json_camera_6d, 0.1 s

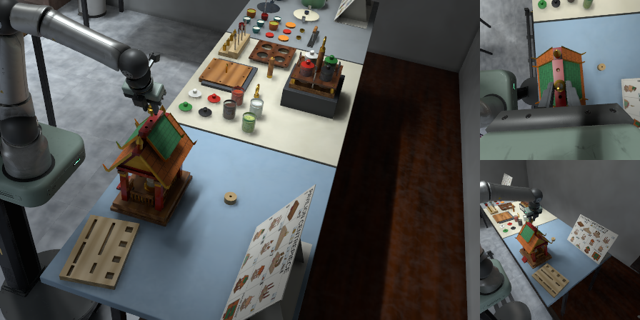R -267 -155 1502, 4 42 91, 95 26 -16, 23. Base. Camera 2149, 10 -74 -66
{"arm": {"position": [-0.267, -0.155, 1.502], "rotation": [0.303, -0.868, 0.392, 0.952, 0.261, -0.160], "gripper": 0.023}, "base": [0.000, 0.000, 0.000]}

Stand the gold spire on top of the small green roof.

{"arm": {"position": [-0.270, -0.151, 1.511], "rotation": [0.303, -0.870, 0.388, 0.952, 0.262, -0.156], "gripper": 0.000}, "base": [0.000, 0.000, 0.000]}
